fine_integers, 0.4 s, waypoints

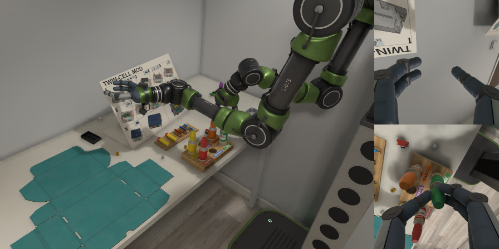R 360 137 951, -3 0 -100, -87 -50 3, 11, tips 0 -15 144, 12 11 145, -12 16 146. L 665 430 1091, 87 50 2, -50 86 10, 50, tips 0 34 145, 12 -33 147, -12 -33 146. Base. Camera -121 891 1545, 55 -61 -57, -73 -69 3
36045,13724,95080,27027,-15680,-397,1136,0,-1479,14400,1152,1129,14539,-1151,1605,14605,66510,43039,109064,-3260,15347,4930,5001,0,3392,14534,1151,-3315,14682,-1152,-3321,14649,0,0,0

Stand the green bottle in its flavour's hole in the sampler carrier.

36061,13695,93263,27056,-15698,-433,45,0,90,13691,1152,654,14357,-1152,-826,13354,66514,43042,109051,-3261,15349,4929,5032,0,3418,14538,1151,-3305,14689,-1152,-3418,14647,-4,-2,-1
